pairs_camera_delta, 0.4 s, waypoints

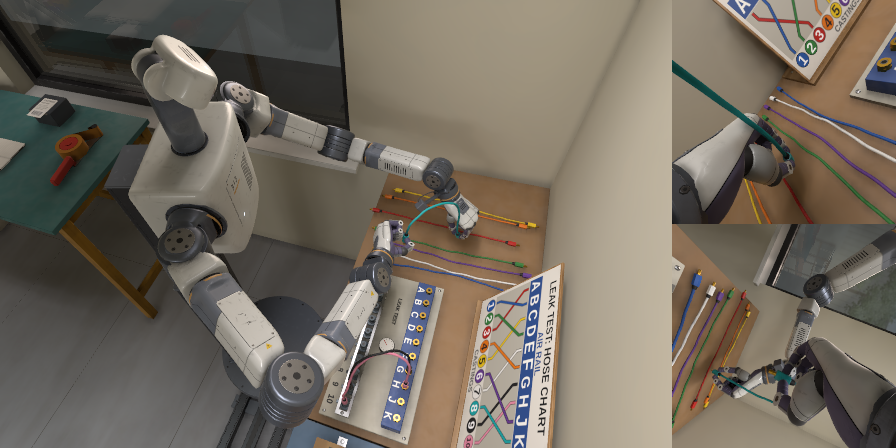R 188 31 1144, 85 -17 50, -47 -68 57, 1, tips 18 36 106, 19 57 108, 6 45 63, -10 43 55, -22 42 51. L 372 29 1348, 11 53 84, -73 -53 43, 2, tips 15 -35 124, 16 -58 125, 7 -44 64, -10 -41 57, -21 -40 52. Base. Camera 1203, -8 -58 -81

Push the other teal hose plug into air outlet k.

R: position x=-10 y=-4 z=+51 rotation rx=+2.3 ry=+5.6 rz=+3.7 grip=-1 thumb thumb_x=+3 thumb_y=+25 thumb_z=-18 index index_x=+6 index_y=-26 index_z=-21 middle middle_x=+0 middle_y=-1 middle_z=+0 ring ring_x=+0 ring_y=+0 ring_z=+0 little little_x=+1 little_y=+0 little_z=+0 | L: position x=-10 y=-47 z=-93 rotation rx=-8.5 ry=-8.3 rz=-3.3 grip=-2 thumb thumb_x=+2 thumb_y=-15 thumb_z=-5 index index_x=+2 index_y=+14 index_z=-5 middle middle_x=+0 middle_y=+0 middle_z=-1 ring ring_x=+0 ring_y=-1 ring_z=-1 little little_x=+0 little_y=+0 little_z=+0 | base forward=+0 left=+0 turn_left=+0.0
